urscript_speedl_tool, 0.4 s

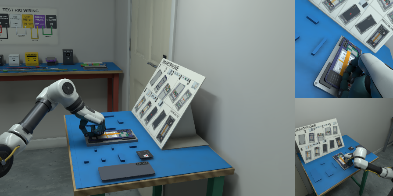R -181 468 1022, 1 100 2, 96 -2 28, 0, tips 18 40 104, 20 51 105, 7 44 68, -10 40 61, -21 40 55. Base. Camera 480, 1 28 96, 100 -4 0

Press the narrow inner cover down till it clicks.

speedl(in_tool([0.000, 0.004, -0.040, 0.00, -0.01, -0.01]), a=5)
rq_move(255)
set_thumb([0.000, 0.000, 0.000])
set_index([0.000, 0.000, 0.000])
set_middle([0.000, 0.000, -0.010])
set_ring([0.000, 0.002, -0.004])
set_little([-0.001, 0.004, -0.008])
set_base([0.000, 0.000, 0.000])
